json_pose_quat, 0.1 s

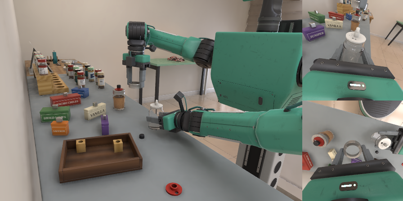R 434 -308 155, 1 -1 -100, -33 94 -1, 57. L 416 -180 46, 14 -97 -22, -99 -15 1, 58. Base. Camera 857 414 355, -55 -78 -31, -82 56 3
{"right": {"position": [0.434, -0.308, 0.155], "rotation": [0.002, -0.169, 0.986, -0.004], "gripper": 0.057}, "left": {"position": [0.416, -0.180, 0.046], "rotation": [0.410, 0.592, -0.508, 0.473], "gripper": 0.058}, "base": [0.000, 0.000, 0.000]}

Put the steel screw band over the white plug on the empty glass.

{"right": {"position": [0.427, -0.254, 0.151], "rotation": [0.001, -0.276, 0.961, 0.001], "gripper": 0.051}, "left": {"rotation": [0.409, 0.592, -0.509, 0.473], "gripper": 0.052}}
